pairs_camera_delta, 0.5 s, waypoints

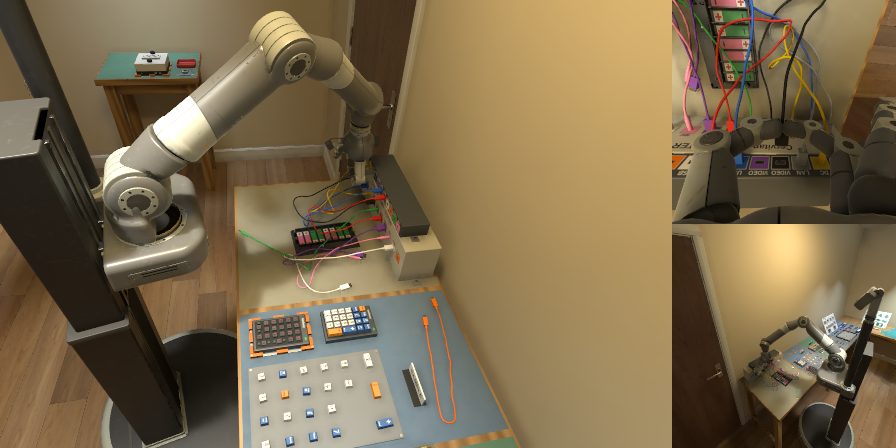R 55 -151 1288, -8 69 72, -21 -71 67, 0, tips 0 -14 158, 30 118 163, 0 8 160, -30 117 163. Base. Camera 1716, 7 -73 -68

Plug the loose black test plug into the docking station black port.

position x=+0 y=+0 z=+0 thumb thumb_x=+0 thumb_y=+3 thumb_z=-1 index index_x=+0 index_y=+8 index_z=-8 middle middle_x=+0 middle_y=-5 middle_z=-3 ring ring_x=+0 ring_y=+9 ring_z=-8 | base forward=+0 left=+0 turn_left=+0.0
